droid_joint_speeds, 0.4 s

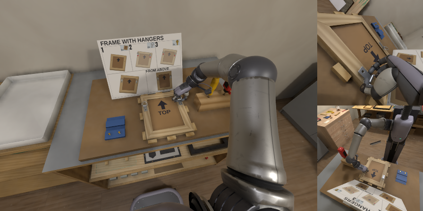R joints 120 23 2 68 24 -65 -122, 534 -216 49, 0 1 -100, -1 100 1, 7, tips 15 24 91, 15 51 91, 6 37 54, -8 36 48. Torso joints 762. Base. Head -12 52. Camera 125 -18 578, 60 -13 -79, -21 -98 0

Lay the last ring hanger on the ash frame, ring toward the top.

[-0.01, 0.00, 0.00, -0.01, 0.00, 0.00, 0.00, 1.00, 0.000, 0.000, 0.000, 0.000, 0.000, 0.000, 0.000, 0.000, 0.000, 0.000, 0.000, 0.000, 0.000, 0.000, 0.000, 0.000, 0.00, 0.00]
